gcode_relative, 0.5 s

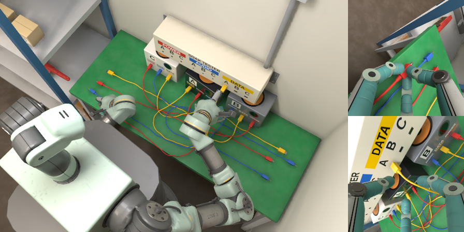R 529 -85 244, 74 15 -65, -65 -7 -76, 44, tips 0 -30 146, 26 15 146, -26 15 146. L 296 331 43, -7 66 -75, -7 74 66, 7, tips 0 9 145, 13 -4 146, -11 -5 146. Base. Camera 60 -323 1372, 27 26 -93, 63 -77 -3

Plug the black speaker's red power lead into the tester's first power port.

T1 G91 G1 X-13.4 Y-59.4 Z2.7 A-1.0 B-0.3 C-10.8 S44.5
T2 G91 G1 X25.6 Y-13.9 Z53.1 A0.7 B-0.5 C-11.7 S0.0
T2 M100 (thumb) 0.0 -1.6 -0.8
T2 M100 (index) -5.7 1.6 -3.2
T2 M100 (middle) 5.4 2.6 -3.8
